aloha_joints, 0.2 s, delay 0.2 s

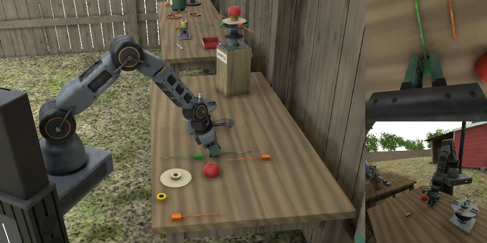R joints 45 45 99 -27 15 -138, 434 -398 27, 19 -35 -92, -88 -48 0, 17. Torso joints 514. Base. Camera -745 -894 848, 77 42 -48, 45 -89 -4
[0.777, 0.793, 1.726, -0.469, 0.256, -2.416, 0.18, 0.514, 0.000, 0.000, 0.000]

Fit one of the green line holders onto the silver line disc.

[0.777, 0.738, 1.735, -0.402, 0.298, -2.486, 0.00, 0.514, 0.000, 0.000, 0.000]
